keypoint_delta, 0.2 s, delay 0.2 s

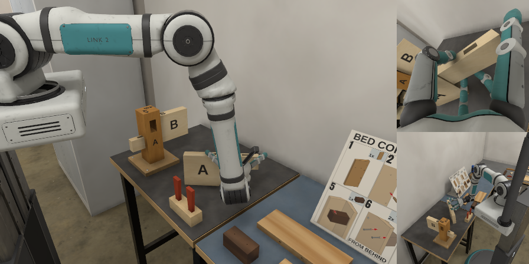R 110 538 838, 12 27 96, -4 96 -26, 54, tips 0 -35 146, 100 -33 140, 19 29 146, -18 30 146, -98 -34 141. Base. Camera 1434, -2 44 90, 100 4 0

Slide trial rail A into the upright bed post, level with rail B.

R500500500500487504500512497t500494500i507498495m506505500r492505500l493500495
